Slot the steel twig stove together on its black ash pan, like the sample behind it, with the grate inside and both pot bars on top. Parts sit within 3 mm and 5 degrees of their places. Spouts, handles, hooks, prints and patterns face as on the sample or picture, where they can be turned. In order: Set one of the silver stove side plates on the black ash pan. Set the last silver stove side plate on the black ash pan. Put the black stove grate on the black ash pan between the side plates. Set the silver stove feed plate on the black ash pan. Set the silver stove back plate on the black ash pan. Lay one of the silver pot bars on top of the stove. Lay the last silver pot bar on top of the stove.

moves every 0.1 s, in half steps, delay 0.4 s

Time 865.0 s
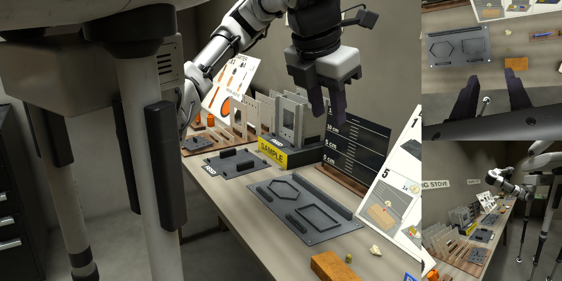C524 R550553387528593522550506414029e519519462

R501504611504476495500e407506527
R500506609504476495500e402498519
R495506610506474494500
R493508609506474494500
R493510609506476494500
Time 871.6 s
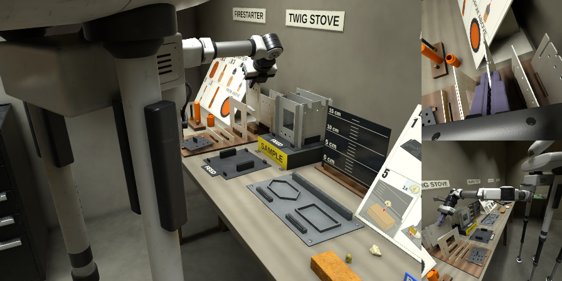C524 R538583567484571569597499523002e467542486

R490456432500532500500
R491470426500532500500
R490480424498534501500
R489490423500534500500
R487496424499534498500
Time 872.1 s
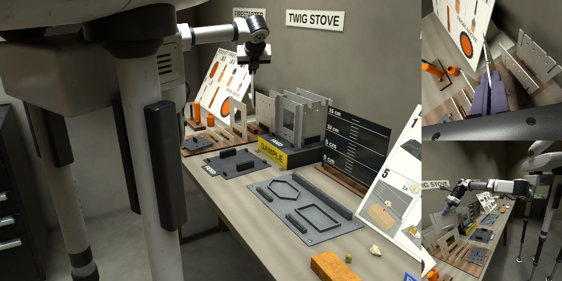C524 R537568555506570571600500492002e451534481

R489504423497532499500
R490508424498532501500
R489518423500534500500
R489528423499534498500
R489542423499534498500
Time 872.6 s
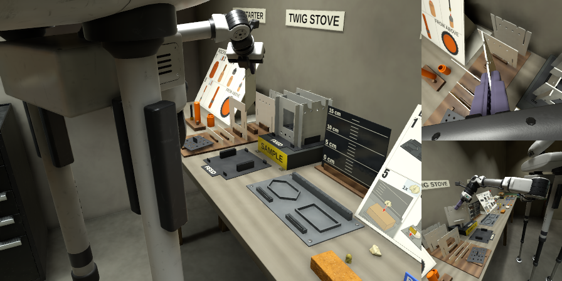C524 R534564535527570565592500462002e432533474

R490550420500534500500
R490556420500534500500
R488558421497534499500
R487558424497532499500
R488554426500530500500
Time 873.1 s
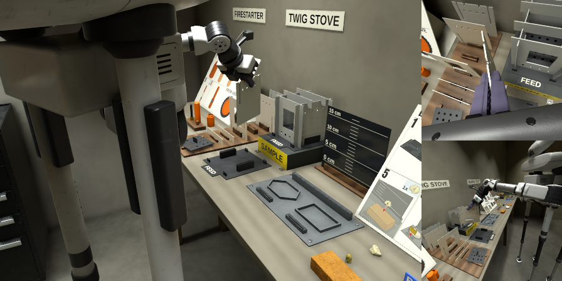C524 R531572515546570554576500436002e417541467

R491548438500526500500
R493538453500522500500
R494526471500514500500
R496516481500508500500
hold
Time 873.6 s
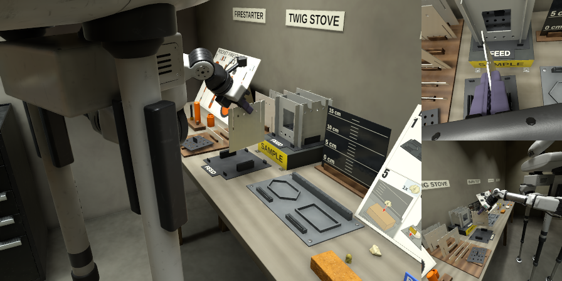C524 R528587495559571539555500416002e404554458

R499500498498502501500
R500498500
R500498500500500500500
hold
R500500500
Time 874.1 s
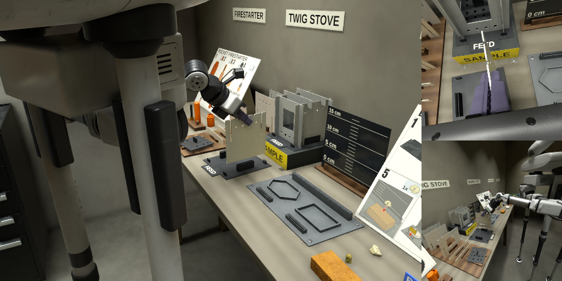C524 R527592489563571533546500411002e401560454

R498504501
R497508502502500499500
R495514503
R497520502
R498526501
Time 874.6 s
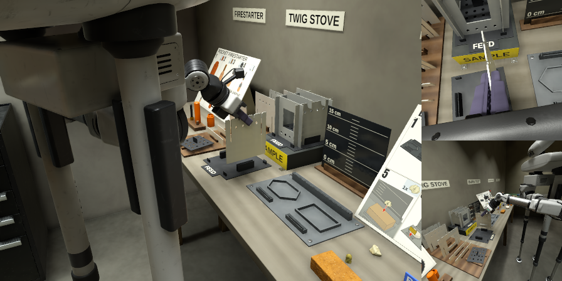C524 R527593489563571532546500411002e401559454

R500528500
R500526500
R500520500
R499514498
R500508500
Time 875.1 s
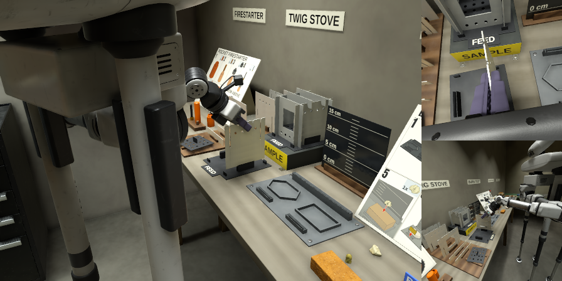C524 R526598490563570533546501411002e400563453

hold
hold
R500502500500500500524
hold
hold
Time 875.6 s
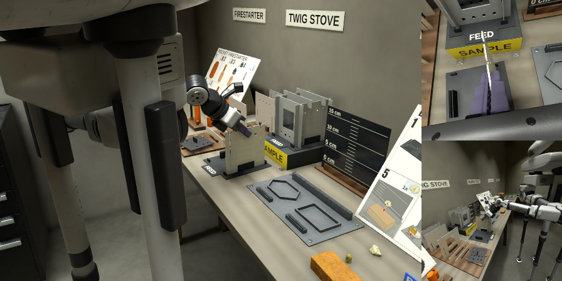C524 R526603490563570533546501411002e400566453

R500500500
hold
hold
hold
hold
hold
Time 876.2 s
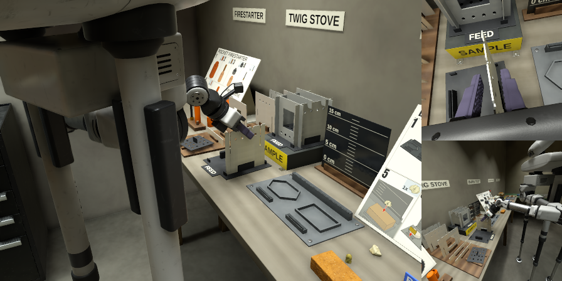C524 R526603490563570533546501411026e400566453

hold
R500496500500500500506
R500490500500498500500
R500482500498494501500
R498472501496488500500
R499462503496482500500
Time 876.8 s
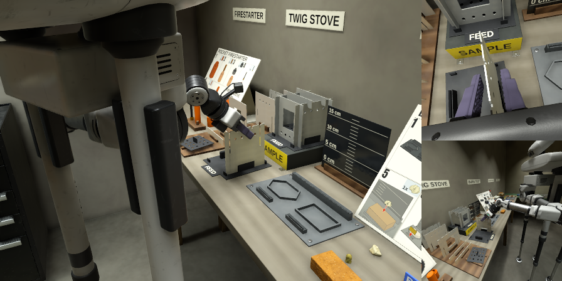C524 R526603490563570533546501411026e400566452

R500456504496476500500
R503454512493470500500
R507452524491468501500
R515452537490468499500
R523452551492466498500e550448545
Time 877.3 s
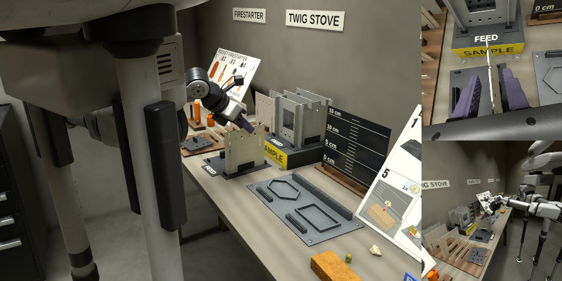C524 R526597490560571537553499415032e401563454

R530452566492466498500
R535454575492468498500
R538462580492468498500
R538470580494466497500
R538480580494466497500
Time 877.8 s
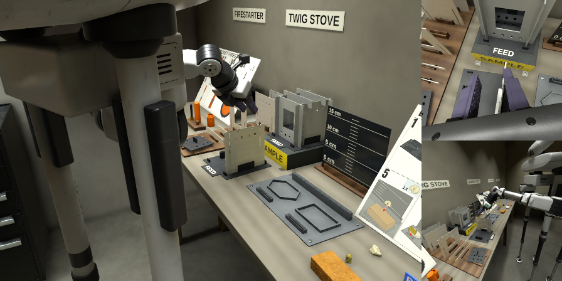C524 R529584498548574546575492435032e411552464

R538490580495466496500
R538498580494468494500
R537504578494468494500
R535510579494466494500
R538516580496466493500
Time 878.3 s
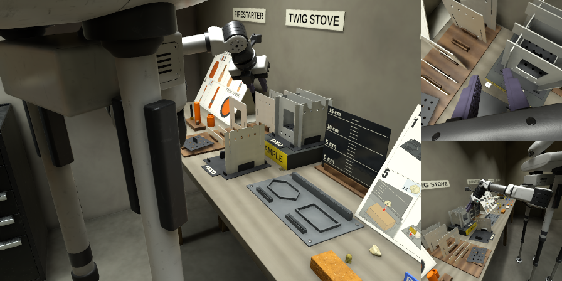C524 R539574518535577553591486461032e429543475

R538524580496468493500
R538528580496468493500
R538530580496468493500
R537532578498468492500
R535532575498468492500
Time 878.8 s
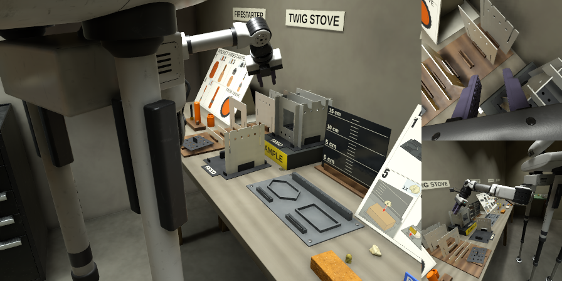C524 R549576539522579557597479492032e449542483

R533530571499470494500
R527526558501474495500
R521524543501480495500
R512516528501488497500
R506508515501494497500
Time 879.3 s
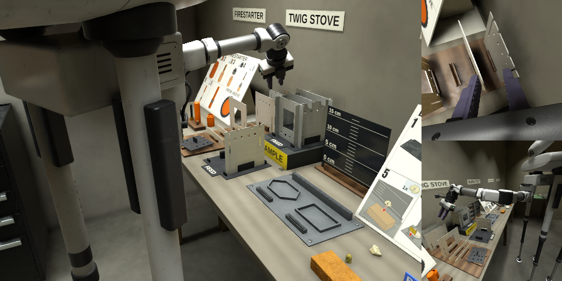C524 R559583559510581558594473522032e472547486

R503504505
hold
hold
R499506505
R499514510
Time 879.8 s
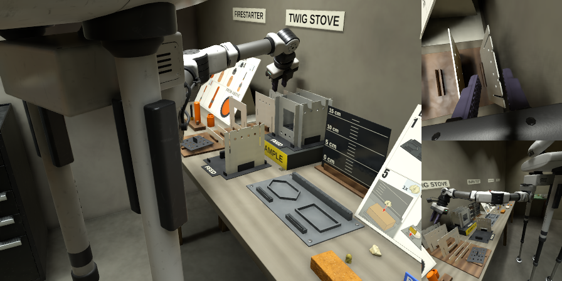C524 R565588569504581558588470537032e487550485

R500526519
R501536525500498500500
R502538527
R503532524
R500522516
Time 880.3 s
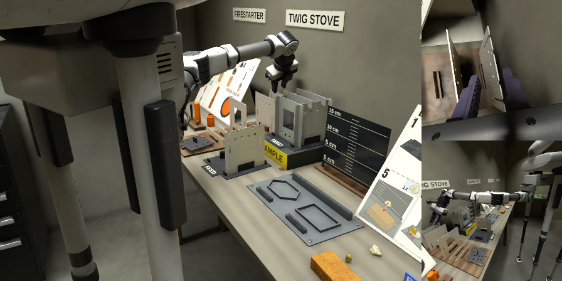C524 R565590571504581559588469537032e487551485

R499512510
R500506504
R501502502
hold
R500500500500500500468
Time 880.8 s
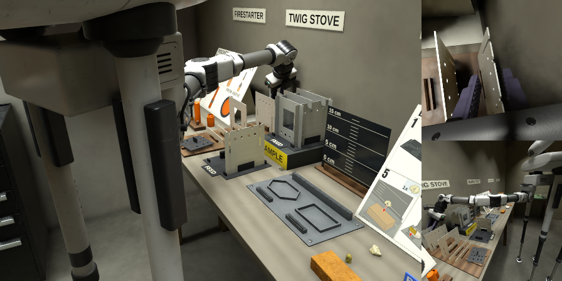C524 R565598577504581558587469538032e492555485

hold
R500500500
hold
hold
hold
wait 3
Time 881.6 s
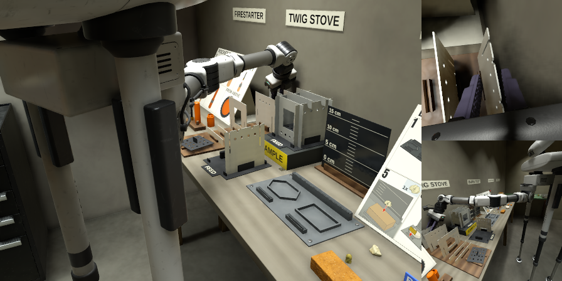C524 R565599577504581558587469537021e493556484

hold
R505496501
R505492501
R504482502
R503472501
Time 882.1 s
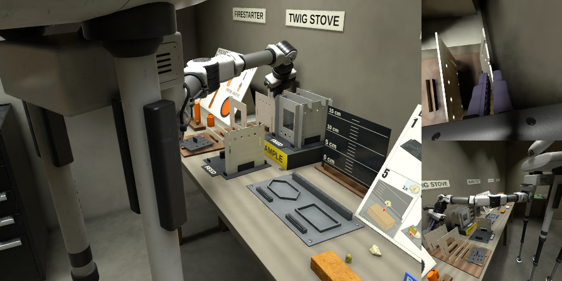C524 R564599577502582558588471538006e494555484

R495464496
R487464494
R475460489
R468454484502500496500
R461438486
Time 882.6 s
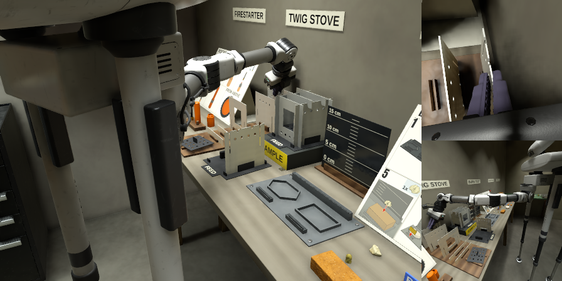C524 R564596576502582558588472538006e494554484

R467424487
R476408491
R486398492
R494394497500500500500
R499400498500502500500
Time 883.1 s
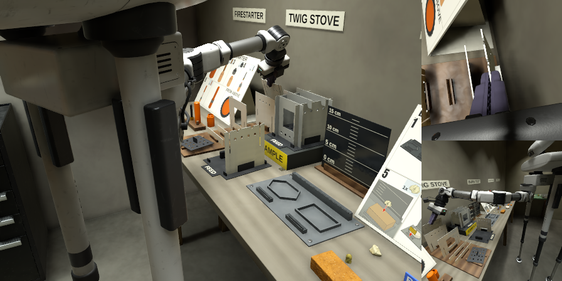C524 R556584573503581558588470537002e482549486

R502416499501508502500
R502434499501514502500
R502458499499522503500
R502478499499528505500
R501492497500530507500
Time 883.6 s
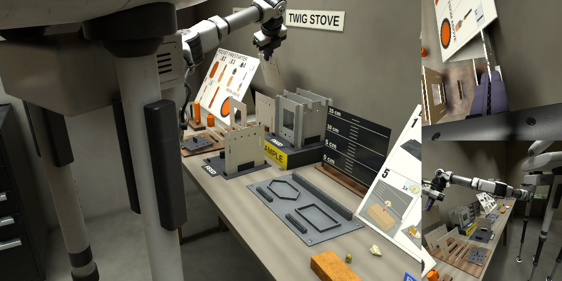C524 R554558572504582558588470536002e482536484

R498498492500532507500
R488502479499534505500
R478504467500534504500
R468512454501534506500
R461520442500534507500
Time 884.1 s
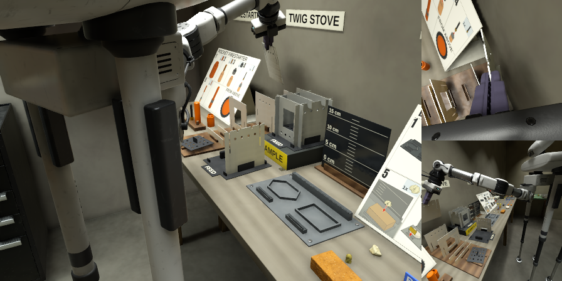C524 R554551571513582555596475515002e482532482

R454530434500534507500
R452538431501534506500
R452542431501534506500
R452544431501534506500
R452542431501534506500
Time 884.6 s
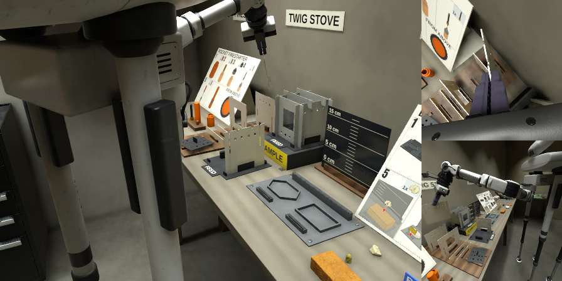C524 R546554560525583550597481484002e463535484

R452542431501534506500
R452542431501534506500
R453542433503534505500e428550468
R452542431503534505500e433548465
R450544432503534505500
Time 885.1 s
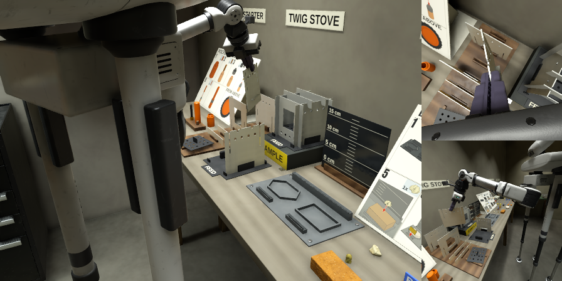C524 R533565543534584543588487454002e438544479

R453544433503534505500
R455544436505534504500
R464542447505534504500
R471540459505530504500
R483536475502524503500
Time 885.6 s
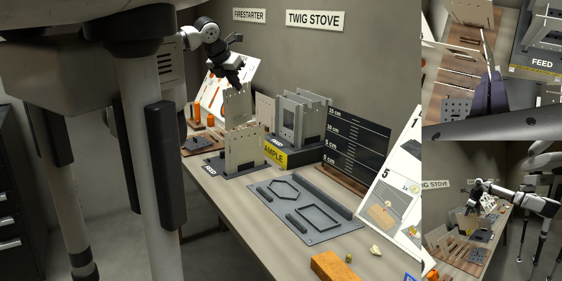C524 R520577525542584534570494429002e419555471

R492530486501518502500
R497520495501510502500
R498512497
R499504498500502500500
hold
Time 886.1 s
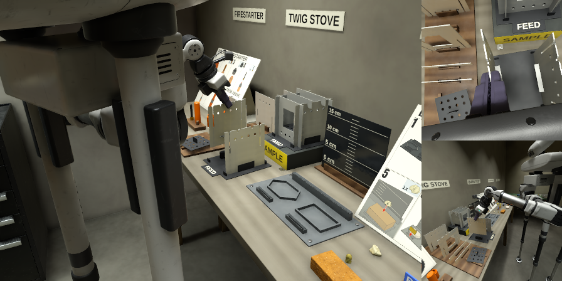C524 R513588514547585525549499413002e408565461

hold
hold
R499502498
R499506498
R498514501
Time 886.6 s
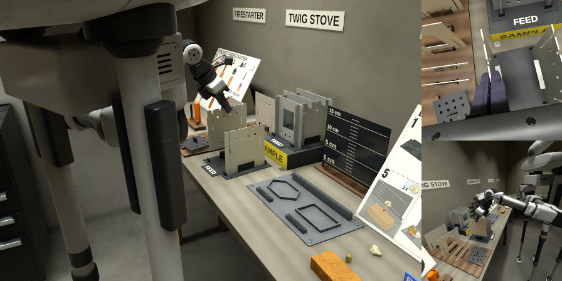C524 R513590514547585524545500411002e407568460

R500522500
R500526500
R499526498
R499524498
R500518500
R500512500
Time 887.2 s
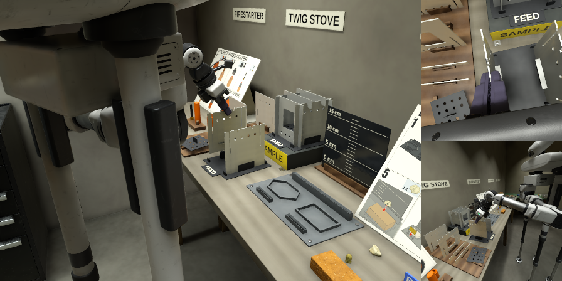C524 R512594514547585524546500411002e407570460

R500506500
hold
hold
R500502500500500500524
hold
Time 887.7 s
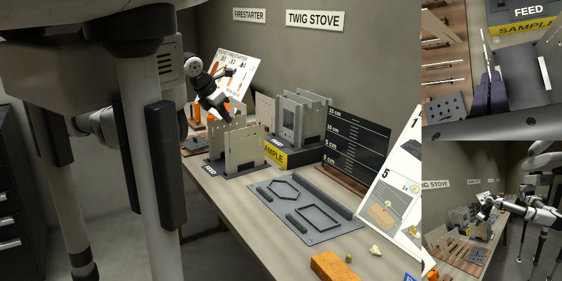C524 R512600514547585524546500411002e407573459

hold
hold
hold
hold
hold
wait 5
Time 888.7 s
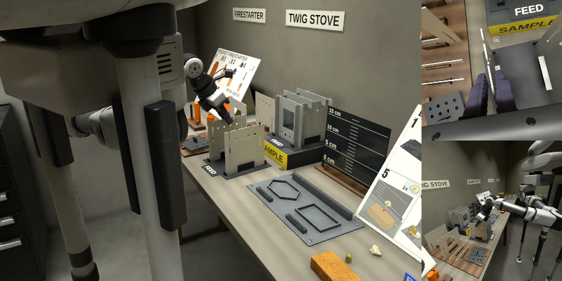C524 R512600514547585524546500411020e407573459

R500494500
R500486500
R500474500500496500500
R498466501499492503500
R498464501498486504500
R498466501497478506500
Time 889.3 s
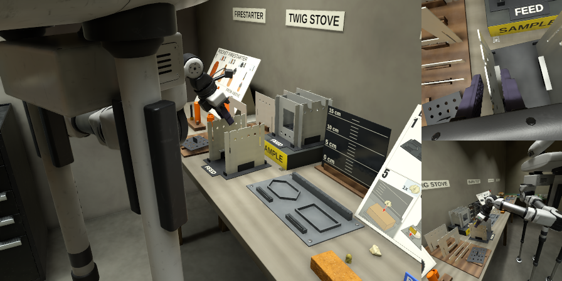C524 R512600514547585524546500411026e407573459

R497478502493472509500
R495488503493466509500
R494496501493464509500
R496498500492464510500
R496500500491464508500
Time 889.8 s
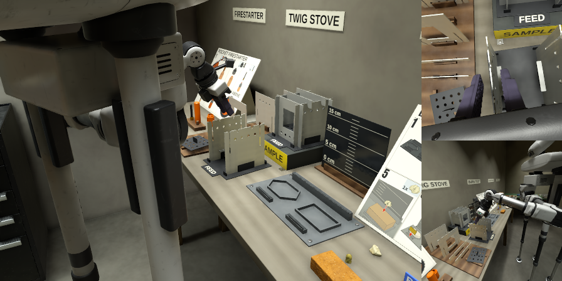C524 R512591514542586528555500416026e408566461

R496502500491464508500
R494502501490464506500
R490502503490462506500
R485502509490462506500
R479500515489464504500
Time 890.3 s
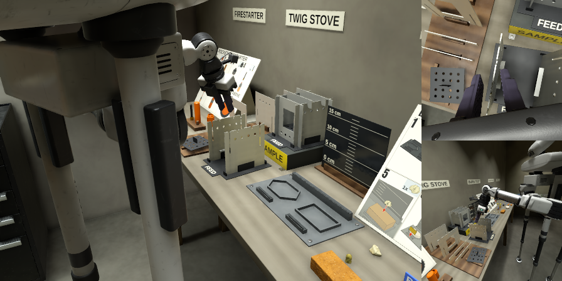C524 R511590514525591532578500438026e412556465

R471502522488464503500
R467504527488464503500
R465512528488464503500e509504507
R463520529489464502500
R463532529489464502500
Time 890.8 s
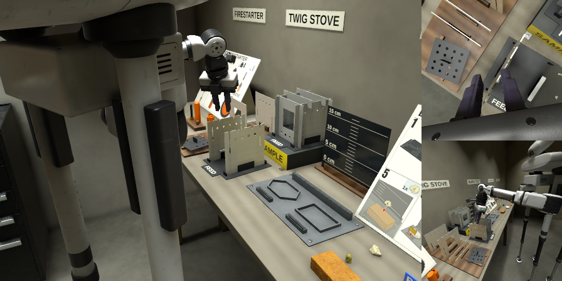C524 R508590516510595529595500468026e417550469

R463540529488464500500
R465548528487464498500
R465550528487464498500
R467550527489464497500
R468550528489464497500
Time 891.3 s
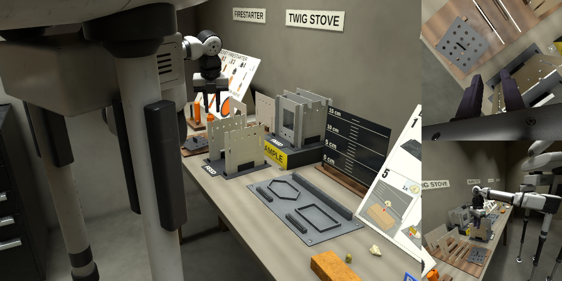C524 R499594523500598520600500501026e419551470

R468550528491464496500
R470548527491464496500
R472542524491470496500
R479536519494476497500
R487526513496484498500
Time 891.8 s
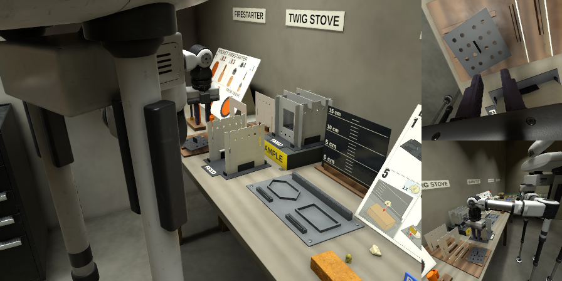C524 R489607531498600507594500534026e419557471

R491514508499490498500
R496504505
R498502501
hold
R500500500
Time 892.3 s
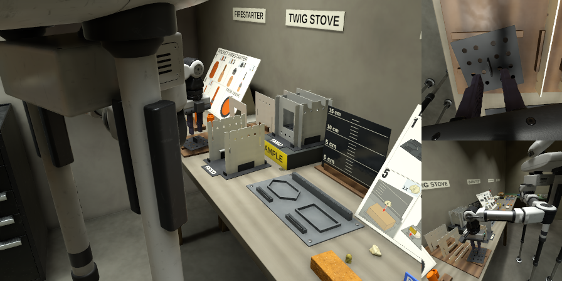C524 R483618537500600500583500556026e420563471

hold
R500502500
R499508498
R499518498
R500524500
R500524500
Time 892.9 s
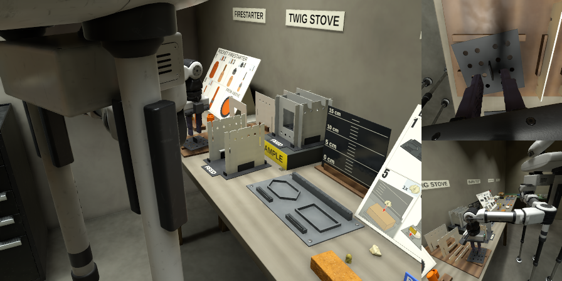C524 R483619537500600500581500558026e420564471

R500522500500502500500
R500514500
R500508500
R500504500
hold
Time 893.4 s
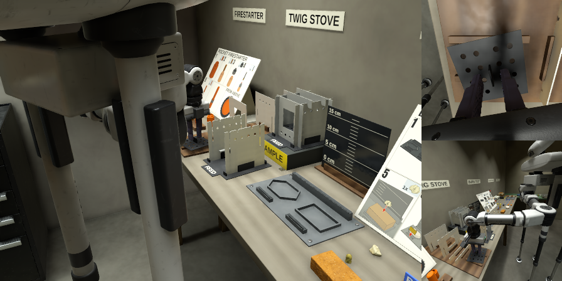C524 R482624537500600500582500558026e420566471

R500500500500500500474
hold
hold
hold
hold
hold
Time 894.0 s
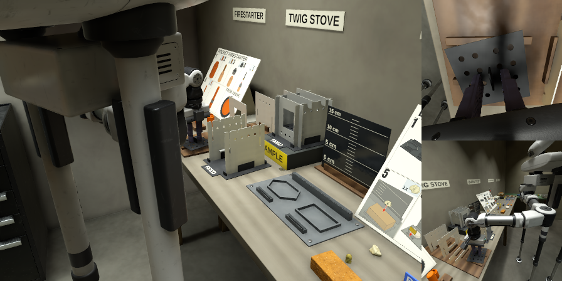C524 R482626537500600500582500557026e420567471

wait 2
R500492500
R500482500
R502462499
R504444495
R512426488
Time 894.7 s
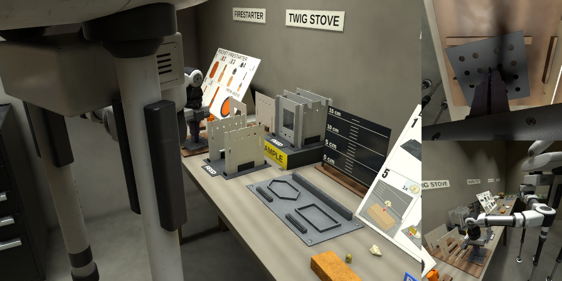C524 R482626537500600500582500557002e420567471

R518414480501500502500e501466502
R528410469505502504500e504462502
R536412462508502505500e506454503
R542414457509504507500e508448502
R545420455512506509500e511428498
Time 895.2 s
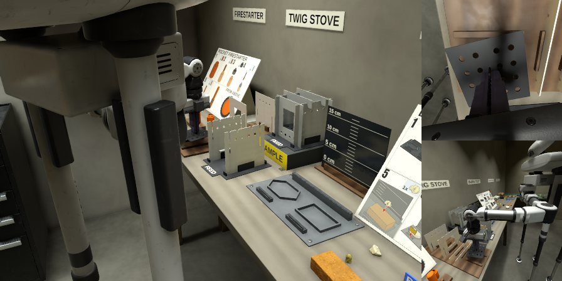C524 R484614536501600500582500557002e419561471

R546434452513506511500e513418495
R545448450515506510500e517434497
R546466452515506510500e519454500
R548484451515506510500
R549494453515506510500
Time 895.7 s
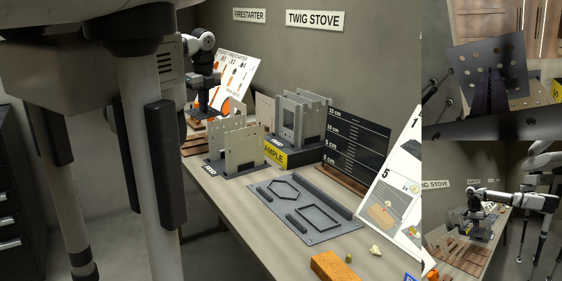C524 R493591526495600508584500555002e421548471

R549498453515506510500
R548504451514506508500
R547508454516506507500
R539508460513504506500
R532508467510504506500
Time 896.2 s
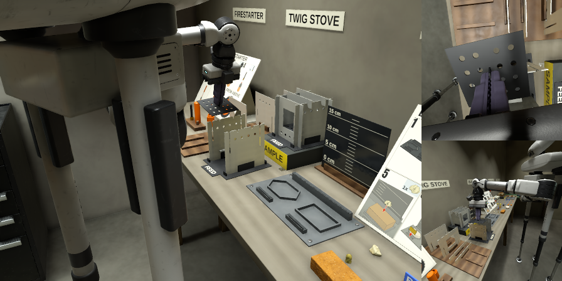C524 R506583512487596523587500550002e427535472

R522506478506502503500
R513504487504502502500
hold
hold
R500498500
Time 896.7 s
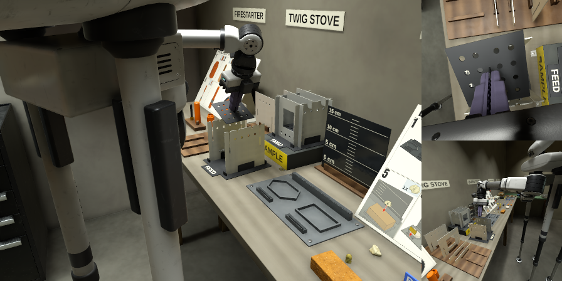C524 R517585501482592535589500546002e437530475

hold
hold
R499504498503500501500
R499510498
R499518498
R502526499
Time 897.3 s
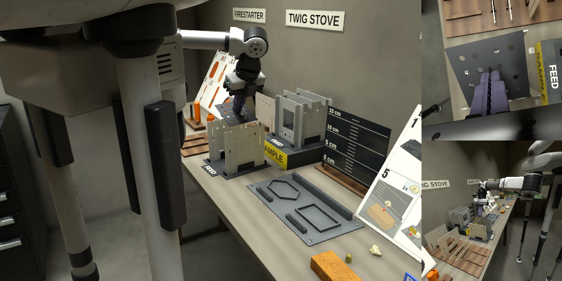C524 R519586499481591537589500545002e439529476

R502532499
R500536500
R500536500
R500536500
R500536500497500499500
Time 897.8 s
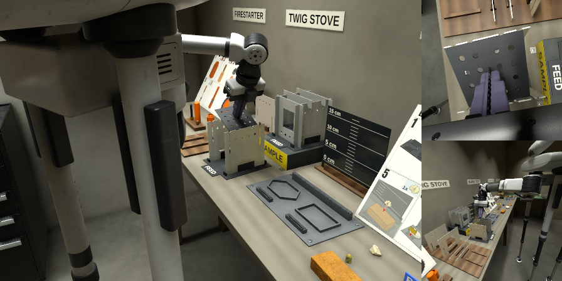C524 R519591499481590538589500545002e439530476

R500538500494500497500
R498536501483500491500
R498534501473498486500
R499534503468498482500
R499536503466500483500
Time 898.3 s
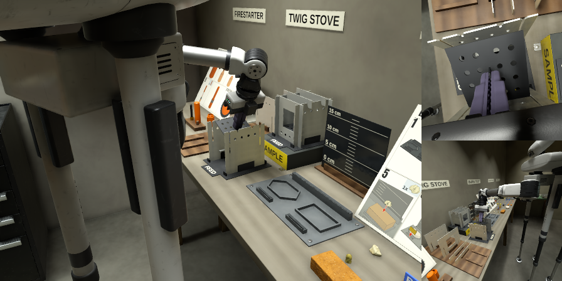C524 R519601499481591537589500545002e439535478

R498536501469502483500
R498536501472500484500
R498536501482500490500
R498534501492500495500
R500528500e497524499
